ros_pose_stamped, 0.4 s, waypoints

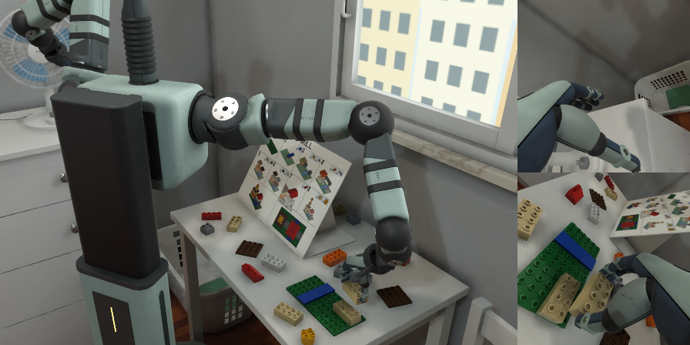R 81 -512 76, 0 1 -100, 70 72 1, 58, tips 13 5 104, 20 76 105, 6 76 105, -8 35 48. L 276 427 405, 0 0 -100, -100 0 0, 81, tips 13 10 103, 18 -89 104, 3 -90 105, -11 -90 102. Base. Camera -792 -671 792, 82 38 -43, 41 -91 -1
right_pose: {position: {x: 0.0814, y: -0.5120, z: 0.0759}, orientation: {x: -0.377, y: -0.926, z: -0.007, w: 0.000}}
right_gripper: {position: 0.0583}
right_thumb: {thumb_x: 0.0128, thumb_y: 0.0050, thumb_z: 0.1044}
right_index: {index_x: 0.0200, index_y: 0.0759, index_z: 0.1055}
right_middle: {middle_x: 0.0058, middle_y: 0.0759, middle_z: 0.1052}
right_ring: {ring_x: -0.0082, ring_y: 0.0348, ring_z: 0.0477}
left_pose: {position: {x: 0.2761, y: 0.4271, z: 0.4050}, orientation: {x: 0.707, y: -0.707, z: -0.001, w: 0.000}}
left_gripper: {position: 0.0806}
left_thumb: {thumb_x: 0.0126, thumb_y: 0.0103, thumb_z: 0.1033}
left_index: {index_x: 0.0177, index_y: -0.0890, index_z: 0.1043}
left_middle: {middle_x: 0.0033, middle_y: -0.0895, middle_z: 0.1053}
left_ring: {ring_x: -0.0105, ring_y: -0.0901, ring_z: 0.1021}
base: {forward: 0.0000, left: 0.0000, turn_left: 0.000}

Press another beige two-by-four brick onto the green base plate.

right_pose: {position: {x: 0.0295, y: -0.4792, z: 0.0464}, orientation: {x: -0.295, y: -0.955, z: -0.011, w: 0.002}}
right_gripper: {position: 0.0434}
right_thumb: {thumb_x: 0.0136, thumb_y: 0.0251, thumb_z: 0.1024}
right_index: {index_x: 0.0187, index_y: 0.0659, index_z: 0.1058}
right_middle: {middle_x: 0.0055, middle_y: 0.0647, middle_z: 0.1041}
right_ring: {ring_x: -0.0082, ring_y: 0.0354, ring_z: 0.0470}
left_pose: {position: {x: 0.2753, y: 0.4270, z: 0.4048}, orientation: {x: 0.707, y: -0.707, z: 0.000, w: 0.000}}
base: {forward: -0.0001, left: -0.0001, turn_left: 0.000}
